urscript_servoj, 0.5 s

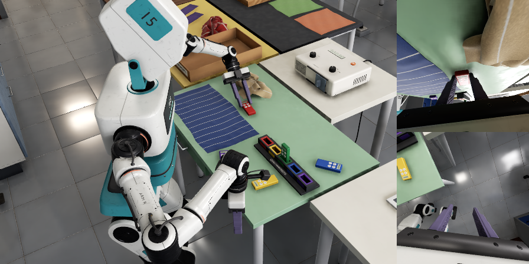R joints 80 68 -78 126 -91 95 -122, 361 -279 912, 0 0 -100, 0 -100 0, 62. L joints 57 72 -102 40 165 -78 54, 400 537 759, 29 -66 -69, 92 40 0, 39. Torso joints 339. Base. Camera 384 -1109 1999, -10 75 -65, 99 6 -9
servoj([1.4050, 1.1850, -1.3544, 2.1968, -1.5846, 1.6547, -2.1375]) # right
rq_move(131) # right
servoj([1.0004, 1.2575, -1.7798, 0.6949, 2.8799, -1.3550, 0.9460]) # left
rq_move(177) # left
set_torso([0.339])
set_base([0.000, 0.000, 0.0000])

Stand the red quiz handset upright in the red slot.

servoj([1.1793, 1.5306, -1.7232, 1.2438, 2.5901, -1.0623, 1.0773]) # left
rq_move(195) # left
set_base([0.000, 0.000, -0.0001])
